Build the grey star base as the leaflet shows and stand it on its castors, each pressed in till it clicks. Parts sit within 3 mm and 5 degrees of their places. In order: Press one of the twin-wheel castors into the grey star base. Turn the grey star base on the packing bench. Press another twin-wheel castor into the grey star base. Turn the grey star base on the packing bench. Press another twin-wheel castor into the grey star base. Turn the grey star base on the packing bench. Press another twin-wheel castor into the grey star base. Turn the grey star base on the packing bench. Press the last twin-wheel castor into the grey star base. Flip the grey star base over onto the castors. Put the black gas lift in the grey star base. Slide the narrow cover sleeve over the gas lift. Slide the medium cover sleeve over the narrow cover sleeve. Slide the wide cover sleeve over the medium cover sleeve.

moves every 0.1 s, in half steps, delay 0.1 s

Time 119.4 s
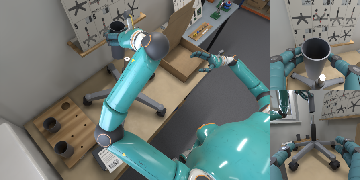C560 R597668397402491481481501598095t500443646i512555647m488555647e703694355 L491599370455545577586500550050t500535645i512467646m488468646e484627284

L538556513
L512568505499502498500
L500572500e483546484
L499570498e484542482
L500558500e489536485
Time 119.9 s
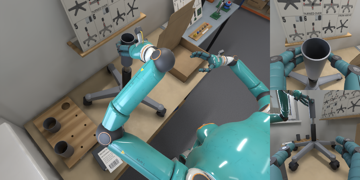C560 R597669397402491481481501598095t500443646i512555647m488555647e703694355 L498616372456545578587500549050t500535645i512467646m488468646e483637287

L500542500
L500524500
L500510500
hold
hold
L499506503497500499500
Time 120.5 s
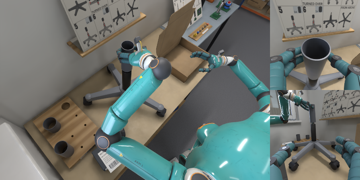C560 R597668397402491481481501598095t500443646i512555647m488555647e702694354 L498624372457545578587500549050t500535645i512467646m488468646e482643284

L497514503497500497500
L498516501
L500514500
L500516500
L500522500
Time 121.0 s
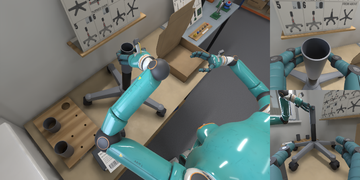C560 R597668397402491481481500598095t500443646i512555647m488555647e702694354 L498628372457547577587499549050t500535645i512467646m488468646e481645284

L500536500
L500552500
L500562500e493534483
L502568499e492536481
L499572498e494542481
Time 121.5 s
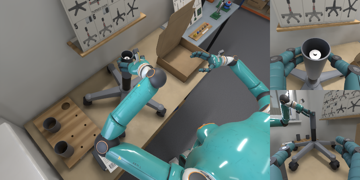C560 R597669397402491481481501598095t500443646i512555647m488555647e703694354 L498641372457547577587499549050t500535645i512467646m488468646e480652281

L499572498e498544480
L500574500e500542481
L500574500e500540481
L500570500e501540483
L500560500e503534484
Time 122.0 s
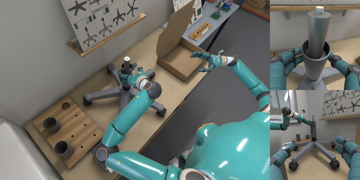C560 R597669397402491481481501598095t500443646i512555647m488555647e703694355 L498661372457547577587499549050t500535645i512467646m488468646e479664276

L502548499e503526489
L502532499e501516491
L500518500
hold
hold
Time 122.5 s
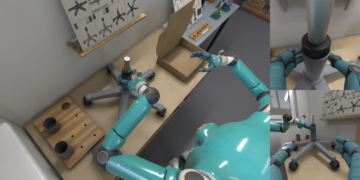C560 R597668397402491481481500598095t500443646i512555647m488555647e703694355 L498670372457547577587499549050t500535645i512467646m488468646e480670272

hold
Le513528507
Le525554513
Le534562515
Le539562517
Le541560519
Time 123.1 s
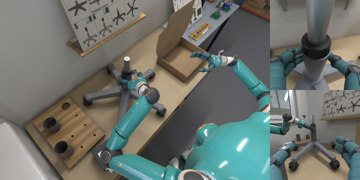C560 R597668397402491481481500598095t500443646i512555647m488555647e703694355 L498670372457547577587499549050t500535645i512467646m488468646e486682275

Le536548516
hold
hold
hold
L500504500498498501500t500491498i500507499m500507499
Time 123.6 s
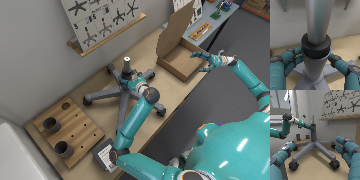C560 R597668397402491481481500598095t500443646i512555647m488555647e703694355 L498670372457547577587499549050t500535645i512467646m488467646e491688277

Lt500499500i500501500m500501500
L500504500500498500500t500501500i500499500m500499500
Lt500502500i500497500m500497500
L500502500500498500500t500503500i500496500m500496500
L501498497t500507500i500493500m500493500
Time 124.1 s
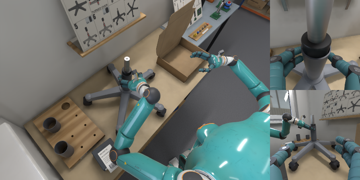C560 R597669397402491481481501598095t500443646i512555647m488555647e703694355 L498670372456547577587500550055t500537645i512465647m488465646e491688278

L508496479500498500500t500515500i500485500m500485500
L513496454t500515500i500485500m500484500
L508494432500496500500
L496494420499494498500
L462498418497488499500m500498500
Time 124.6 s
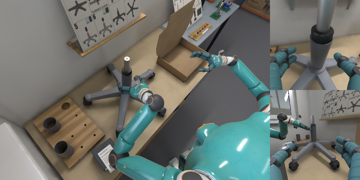C560 R597668397402491481481500598095t500443646i512555647m488555647e703694355 L499669358454547575585499553089t500554645i512448647m488448647e490691272

L426502418497482499500e472500423
L411512423497482499500i500499500e474500410
L409520428497482499500e484508407
L405530431497480499500e494512406
L406536435499480498500e500512406
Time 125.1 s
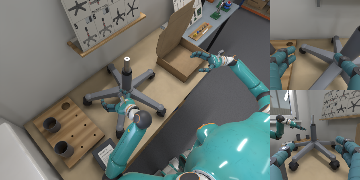C560 R597669397402491481481501598095t500443646i512555647m488555647e703694354 L478672339444549567576499565090t500554645i512447647m488447647e485692252

L412540431499482498500e509512407
L417540423497480499500e516512409
L424538417498480501500e522510409
L432540410498480501500e528510410
L441542403499480498500e535512412
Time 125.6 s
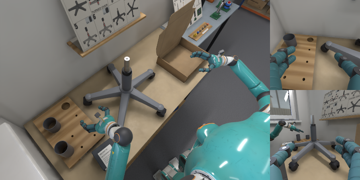C560 R597668397402491481481500598095t500443646i512555647m488555647e703694354 L455683318433551555563500577090t500554645i512447647m488447647e488695227

L448538399499480498500e540510414
L455538401497482499500e545510421
L460536410498484501500e546508433
L462536418498484501500e545508442
L467534428499486498500e540506454
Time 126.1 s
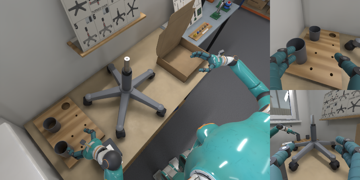C560 R597668397402491481481500598095t500443646i512555647m488555647e703694355 L441694291426552542550500587090t500554645i512447647m488447647e499698204

L476528444499490498500
L484518461498494501500
L492510480
L496504495500498500500
hold
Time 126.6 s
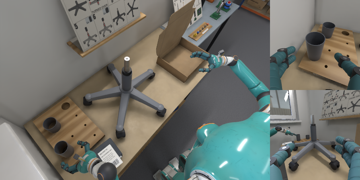C560 R597668397402491481481500598095t500443646i512555647m488555647e703694354 L436699280424553537544500590090t500554645i512447647m488447647e507699195

hold
L488508508t500495500i500504500m500504500
L475518514500502500500i500505500m500505500
L465526517t500495500m500505500
L463528516501502502500i500505500m500505500
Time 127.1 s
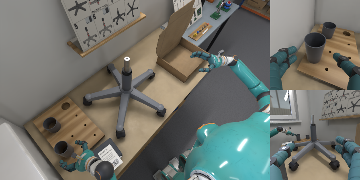C560 R597668397402491481481501598095t500443646i512555647m488555647e703694354 L431703283424553537544500590081t500550645i512451647m488451647e505700198

L464524518501502502500i500505500m500505500
L465520517500502500500t500498500i500505500m500505500e486498515
L469514516t500497500i500505500m500505500e485496513
L476512512t500497500i500505500m500505500e489500512
L485506507t500497500i500505500m500505500
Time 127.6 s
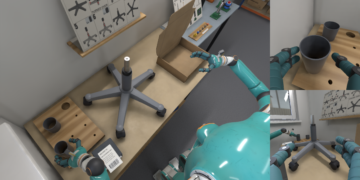C560 R597669397402491481481501598095t500443646i512555647m488555647e703694354 L422708287424552539545500589071t500546645i512458647m488458647e502700203

Lt500496500i500505500m500505500
Lt500495500i500505500m500505500
Lt500495500i500505500m500505500
Lt500495500i500505500m500505500
Lt500499500i500505500m500505500
L502496499t500496500i500503500m500502500
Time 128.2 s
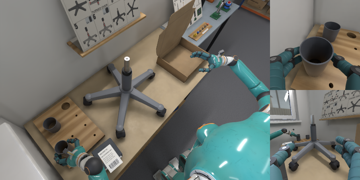C560 R597668397402491481481500598095t500443646i512555647m488555647e703694355 L422708287424552539545500589059t500541646i512465647m488464647e502700203

L503476501t500490499i500506499m500506499
L507450508t500483497i500510498m500510498
L523434528500506500500t500483497i500511498m500511498e472474511
L543426550500512500500t500483497i500513497m500513497e464470518
L558430566500516500500e461474531
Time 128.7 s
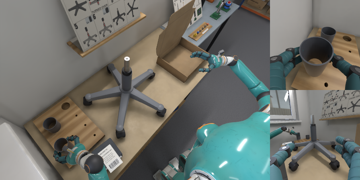C560 R597668397402491481481500598095t500443646i512555647m488555647e702694355 L424699290425552540547500588057t500539645i512466647m488465647e498697204

L565438576500518500500e461478542
L569436579500520500500m500513498e459474550
L570438579500520500500e458472559
L570440579500520500500e458472567
L571438581499520498500e459468576
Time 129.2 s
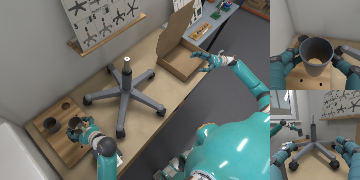C560 R597668397402491481481500598095t500443646i512555647m488555647e702694355 L443680310432552552561500579056t500539645i512466646m488465646e487690217

L568432577500520500500e464462580
L565428576500520500500e468458585
L562424571501518497500e472454590
L556416564502516499500
L552404559500516500500
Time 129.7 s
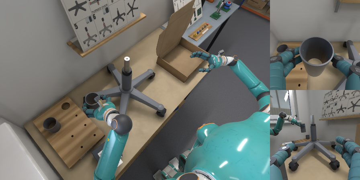C560 R597669397402491481481501598095t500443646i512555647m488555647e702694355 L463659333444552564575500566056t500539645i512466646m488465646e476676245

L548398552500514500500
L541392546500512500500e488408571
L536390541500512500500e489386545
L532386536502510499500e496388541
L535390539502510499500e507394542
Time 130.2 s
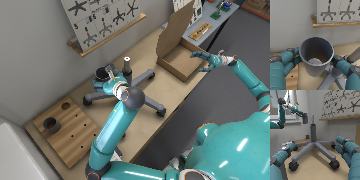C560 R597668397402491481481500598095t500443646i512555647m488555647e702694354 L474633346451552570582501557056t500539645i512466646m488465646e473656261

L544404547502510499500e519410555
L553418557502508499500e527422559
L561454569500506500500e532438563
L564478570501506502500e534462563
L558510566e528494556
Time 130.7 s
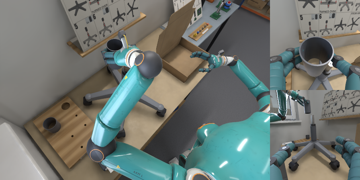C560 R597669397402491481481501598095t500443646i512555647m488555647e702694354 L488610360456553573586500551056t500539645i512466646m488465646e479632277

L548534552e519514542
L527556532502502499500e503534516
L510564512
L500572500
L499572498
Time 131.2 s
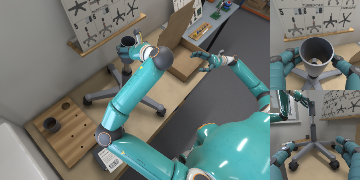C560 R597668397402491481481500598095t500443646i512555647m488555647e703694355 L498620372458552574587500549056t500539645i512466646m488465646e483636285

L500558500
L500544500
L500524500
hold
hold
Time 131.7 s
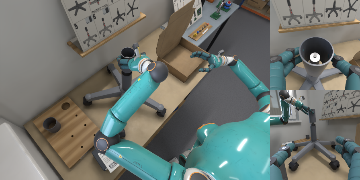C560 R597668397402491481481500598095t500443646i512555647m488555647e703694355 L498634372458552575587500549056t500539645i512466646m488465646e481646282

L501512502497500499500
L501526504496500499500e499504496
L499532504496500499500
L499526503496500499500
L501522502
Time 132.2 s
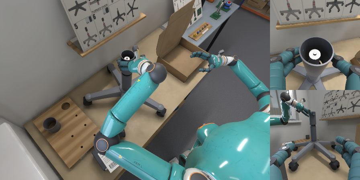C560 R597668397402491481481500598095t500443646i512555647m488555647e702694354 L498640373458554573587501549056t500539645i512466646m488465646e480647282

L501514502
L500516500
L500522500
L499536498
L498556501
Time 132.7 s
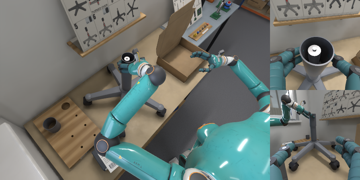C560 R597668397402491481481500598095t500443646i512555647m488555647e702694354 L498644373458554573587501549056t500539645i512467646m488465646e480650281

L499558503
L500560500e495532485
L499564498e495532483
L499564498e499534484
L500564500e501536483
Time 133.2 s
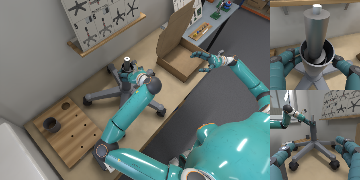C560 R597669397402491481481501598095t500443646i512555647m488555647e703694355 L498662373458555572587501549056t500539645i512466646m488465647e479659278

L500564500e502534485
L500562500e502534487
L502550499e503528489
L502538499e503520491
L500526500
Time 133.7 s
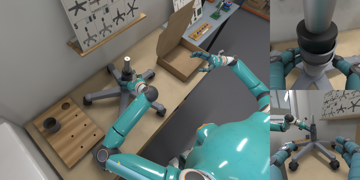C560 R597668397402491481481500598095t500443646i512555647m488555647e703694355 L498677373459555573587501549056t500539645i512466646m488465647e480668274

L500516500
hold
hold
hold
L503500501e510526505
Le524554509
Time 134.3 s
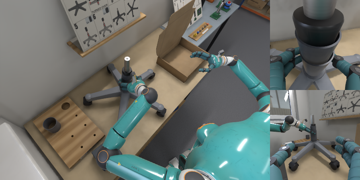C560 R597668397402491481481500598095t500443646i512555647m488555647e702694354 L498680373459555573587501549056t500539645i512466646m488465647e480670273

Le531564511
Le535562512
Le540560513
Le533546513
hold
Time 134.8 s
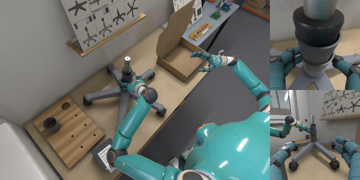C560 R597668397402491481481500598095t500443646i512555647m488555647e703694354 L498680373459555573587500549056t500539645i512466646m488465647e488686275

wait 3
Lt500487498i500509499m500511498
Lt500496500i500503500m500504500
L500500500500498500500t500501500i500499500m500499500
Lt500502500i500498500m500498500
L502500499501498502500t500503500i500497500m500497500
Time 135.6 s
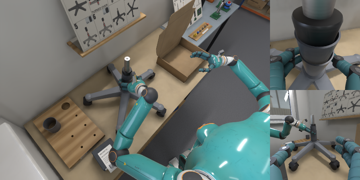C560 R597668397402491481481500598095t500443646i512555647m488555647e703694355 L498680373458555572587500550059t500540645i512465647m488464647e490688276

L503500497t500504500i500497500m500496500
L510498478498498501500t500512500i500486500m500488500
L513496454t500516500i500482500m500483500
L508494432500498500500t500511500
L496496420502494499500
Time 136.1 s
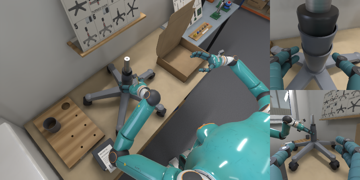C560 R597668397402491481481500598095t500443646i512555647m488555647e703694355 L500680368457555571586501551082t500552646i512452647m488452647e490690275

L460498418503490501500e478506429
L425502421501486502500t500501500e472500410
L405510429501484502500e476498403
L398518440503484501500e484500402
L394524449503484501500e492500408
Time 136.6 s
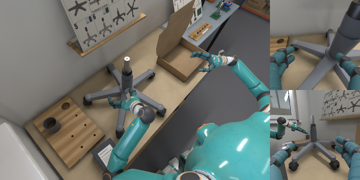C560 R597668397402491481481500598095t500443646i512555647m488555647e703694355 L486680346449553568581501559095t500557646i512445647m488445647e484691254

L394530455503484501500e499500416
L393534458503484501500e504500425
L392536456501484504500e507500435
L394538455501484504500e509502443
L396542455503484501500e512504452
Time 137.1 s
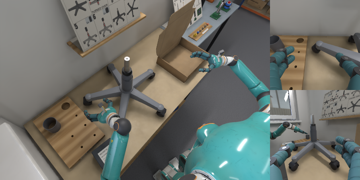C560 R597668397402491481481500598095t500443646i512555647m488555647e703694355 L456688333439551561571501571095t500557646i512445647m488445647e484691231

L398542454503484503500e513504460
L402544453503484503500e511506469
L406546454503484501500e510508478
L412542458503484501500e508506487
L422538464501488504500e506504492
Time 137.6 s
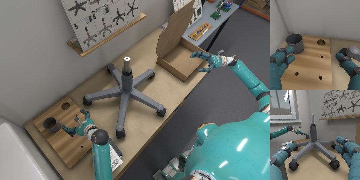C560 R597669397402491481481501598095t500443646i512555647m488555647e703694354 L428700321430549552560500580095t500557646i512445647m488445647e487692221

L431534467501490502500e503504497
L446528473500492500500e502504499
L463518482501494502500e503502501
L482512491
L495504497
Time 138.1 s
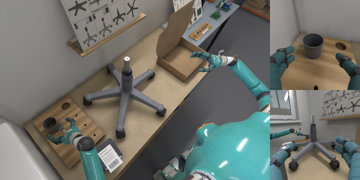C560 R597668397402491481481500598095t500443646i512555647m488555647e703694355 L410708313425548546552500585095t500557646i512445647m488445647e488693220

hold
hold
L484512509t500495500i500503500m500503500
L467526521t500494500i500504500m500504500
L456532526502502499500i500504500m500504500
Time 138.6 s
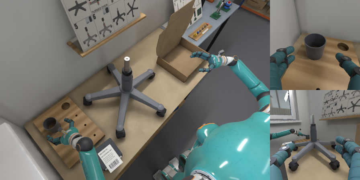C560 R597668397402491481481500598095t500443646i512555647m488555647e702694354 L408710313425547546552500585094t500556646i512445647m488445647e488693221

L456530526i500504500m500504500
L461524523i500504500m500504500
L469518520t500499500i500505500m500505500
L483510512t500497500i500505500m500505500
Li500505500m500505500
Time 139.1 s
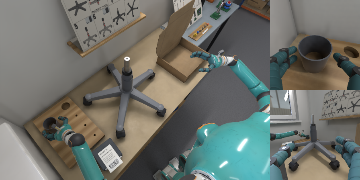C560 R597668397402491481481500598095t500443646i512555647m488555647e702694354 L397717320425547547553500585083t500551645i512451647m488451647e486694233

Lt500496500i500505500m500505500
Lt500497500i500505500m500505500
Lt500497500i500505500m500505500
Lt500497500i500505500m500505500
Lt500496500i500505500m500505500
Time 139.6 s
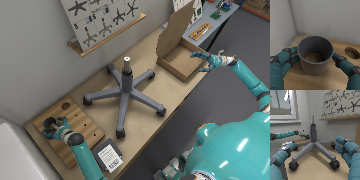C560 R597668397402491481481500598095t500443646i512555647m488555647e702694354 L396717320425547547553499585071t500547645i512458647m488458647e486694234

Lt500495500i500505500m500505500
L500494500t500501500i500500499m500501500
L503474501t500494499i500504499m500504499e489486493
L508448506t500488499i500508499m500508499
L531424518500504500500t500482498i500512499m500512498
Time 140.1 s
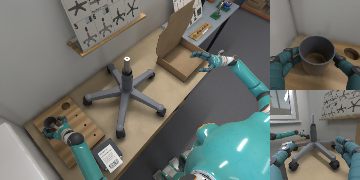C560 R597669397402491481481501598095t500443646i512555647m488555647e703694355 L397714320425547547553500585065t500545645i512462646m488462647e484692233

L553408528500510500500
L567408534500512500500t500483498i500514498m500514498e484470490
L573406538500512500500e483466499
L575406540500512500500e482468510
L578404541500514500500e483466518
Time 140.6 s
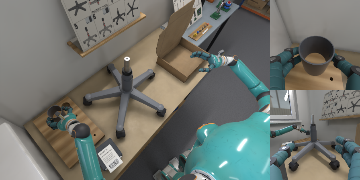C560 R597668397402491481481500598095t500443646i512555647m488555647e703694355 L411692328429547552559500581062t500543645i512463646m488463646e481685231

L578406541500514500500e483466526
L576402541500514500500e482462535
L576408541499514498500e481462541
L575408540499514498500e483460547
L577406539500514500500e486456555
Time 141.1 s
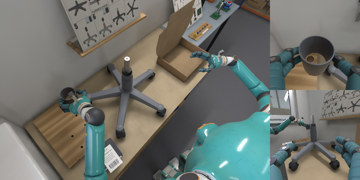C560 R597669397402491481481501598095t500443646i512555647m488555647e702694354 L433665339436547561569500572062t500543645i512463646m488463646e476676239

L577406539500512500500e488452562
L578404541500512500500e492450569
L576406541500514500500e497446572
L578408541500514500500e502444575
L578414541500514500500e509444577
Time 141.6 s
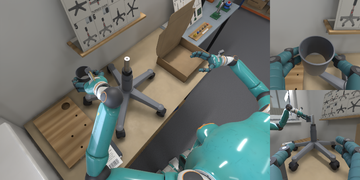C560 R597668397402491481481500598095t500443646i512555647m488555647e703694355 L455639350444547568577500563062t500543645i512463646m488463646e473662257

L583424543500512500500e515446577
L590436546500512500500e521450575
L590458547500512500500e526464571
L593476549502510499500e530474568
L593494549502508499500e532484563
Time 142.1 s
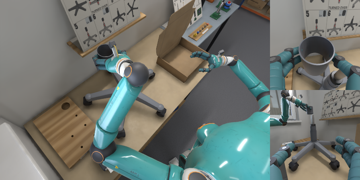C560 R597668397402491481481500598095t500443646i512555647m488555647e702694355 L478620362452547574584501554062t500543645i512463646m488463646e478649277

L587510544500508500500e532496555
L562536531500506500500e520518531
L533564517e506540506
L513574507e497550490
L503576501e494552481
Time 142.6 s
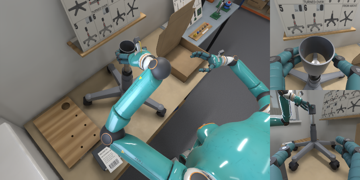C560 R597669397402491481481501598095t500443646i512555647m488555647e703694354 L498627372456547577587500549062t500543645i512463646m488463646e485651289

L500576500e493552477
L500572500e495548476
L500562500
L500544500
L500524500
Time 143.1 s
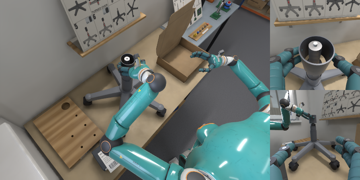C560 R597668397402491481481500598095t500443646i512555647m488555647e703694355 L498647372456547577587500549062t500543645i512463646m488463646e483664283

hold
hold
L500520500497500499500
L500542500497500497500
L500552500
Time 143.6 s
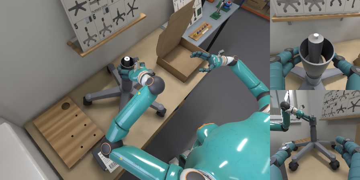C560 R597668397402491481481500598095t500443646i512555647m488555647e703694355 L498653372457548576587500549062t500543645i512463646m488463646e483669281

L502546499497500499500
L502532499e498514488
L500520500
L500516500
L500524500
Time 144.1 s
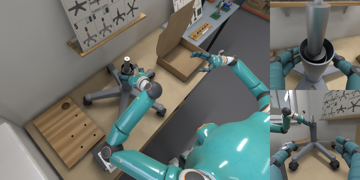C560 R597668397402491481481500598095t500443646i512555647m488555647e703694355 L498662372457549576587500549062t500543645i512463646m488463646e484674278

L500538500
L500552500
L500564500e503534476
L501572502e504536472
L501572502e506536473
